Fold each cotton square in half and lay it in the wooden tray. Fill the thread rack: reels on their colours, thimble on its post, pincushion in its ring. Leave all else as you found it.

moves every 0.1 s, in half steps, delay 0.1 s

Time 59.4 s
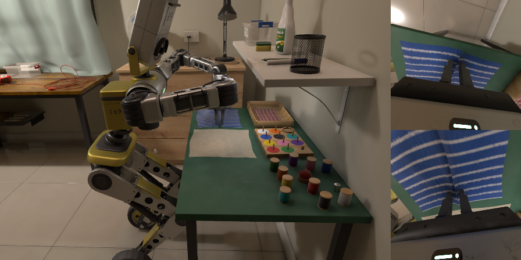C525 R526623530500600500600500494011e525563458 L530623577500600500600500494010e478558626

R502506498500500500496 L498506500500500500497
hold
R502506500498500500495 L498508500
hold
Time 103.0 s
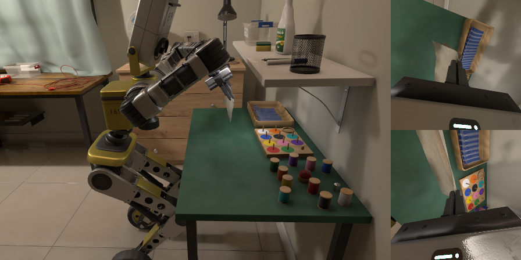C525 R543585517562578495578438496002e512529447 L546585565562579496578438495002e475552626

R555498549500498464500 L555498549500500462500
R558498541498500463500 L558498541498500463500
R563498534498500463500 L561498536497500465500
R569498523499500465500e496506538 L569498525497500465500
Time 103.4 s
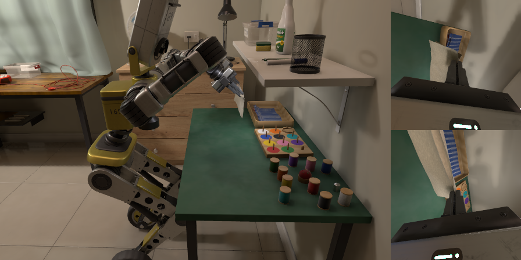C525 R556585526581559495559419497002e512530459 L559584573581559496559419496002e468561630

R573500511499500467500 L575498514499500465500
R575500502499498469500 L576500504499500469500e528494492
R576502496500498476500 L575502498498500475500
R572504495499500484500 L572502495499500482500
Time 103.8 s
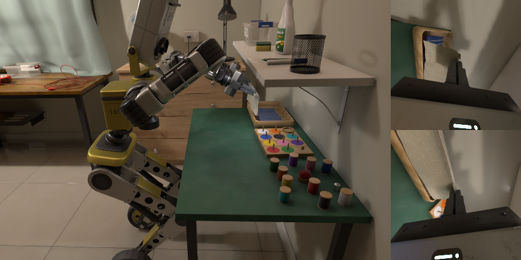C525 R571585526590542495542409498002e513533463 L573584574590543495542410497002e473561628

R567508496500500490500 L568506494500500488500
R563510496501500494500 L563508496
R559510495e509520505 L559508495
R557508497 L557508497
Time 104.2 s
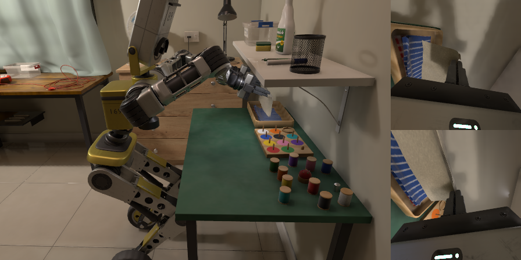C525 R587587525592538494538407498002e516538465 L589586573592538495538407497002e483559624

R557508497 L557510497e540486476
R557510497 L557510497
R555510498 L557506497
R549508498e516538502 L549508498
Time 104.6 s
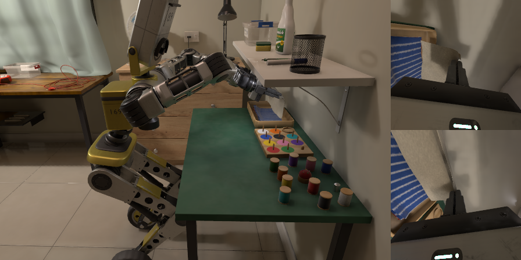C525 R598589525592538494538407498002e518545466 L600588572592538495538407497002e493557618

R543508497e514536500 L541508498
R531504497 L531506499
R518502501 L518502499
L508500499
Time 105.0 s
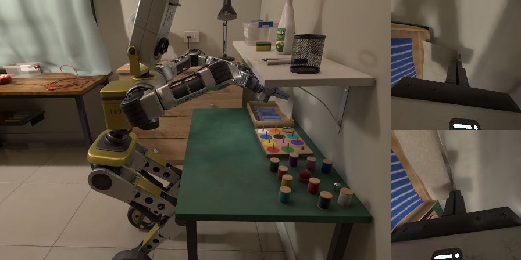C525 R605590524592538494538407498002e520550467 L607589572592538495538407497002e497557615

L502500500
R500498500
hold
hold
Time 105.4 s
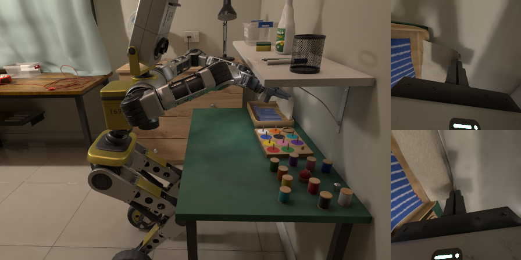C525 R605590524592538495538407498002e520550467 L608589572592538495538407497002e498557615

hold
hold
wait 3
R498502500 L498504502498500500500
R498506502 L496510501498500502500
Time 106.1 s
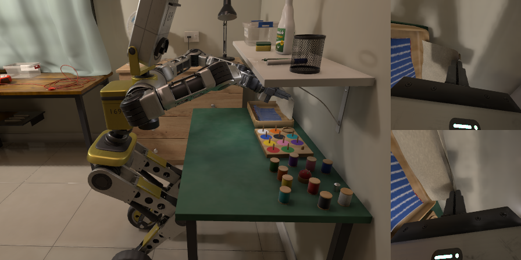C525 R605590524592538495538407498002e520550467 L607589572592538495538407497002e497558615

R496514501499500504500 L496516501499500506500
R494522501501500508500 L496522501501500508500
R492524501500500510500 L494524501500500510500
R490524500500500512500 L490526500500500512500
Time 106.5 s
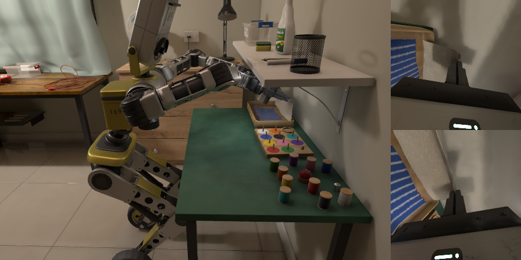C525 R603594525590542495542409498002e520552467 L606594572590543495543410498002e498558615

R486522500500500514500 L484520500500500514500
R480518499501500518500 L478518501501500516500
R476514500501500518500 L475514502501500518500
R473512502501500518500 L473512502501500520500
